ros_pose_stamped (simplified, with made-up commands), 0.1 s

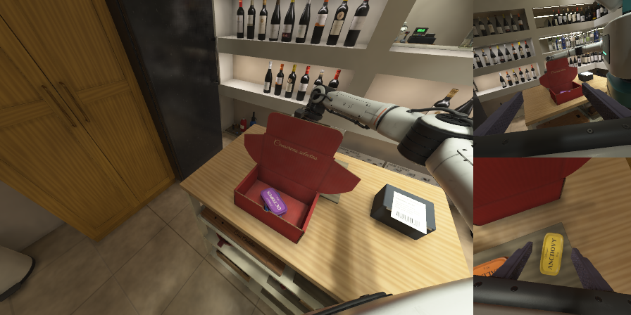R 574 -343 61, -7 30 -95, 98 21 0, 84. L 276 300 306, 38 -92 -7, -93 -38 -5, 128. Base. Head -14 42. Camera 152 -20 503, 72 -18 -67, -24 -97 0
right_pose: {position: {x: 0.5739, y: -0.3430, z: 0.0607}, orientation: {x: -0.623, y: -0.766, z: -0.099, w: 0.123}}
right_gripper: {position: 0.0845}
left_pose: {position: {x: 0.2759, y: 0.2998, z: 0.3056}, orientation: {x: 0.597, y: -0.422, z: 0.575, w: 0.366}}
left_gripper: {position: 0.1280}
base: {forward: 0.0000, left: 0.0000, turn_left: 0.000}
head: {pan: -0.243, tilt: 0.733}

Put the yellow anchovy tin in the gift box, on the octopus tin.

right_pose: {position: {x: 0.5733, y: -0.3408, z: 0.0367}, orientation: {x: -0.626, y: -0.764, z: -0.099, w: 0.122}}
right_gripper: {position: 0.0675}
left_pose: {position: {x: 0.2756, y: 0.3000, z: 0.3056}, orientation: {x: 0.597, y: -0.422, z: 0.576, w: 0.366}}
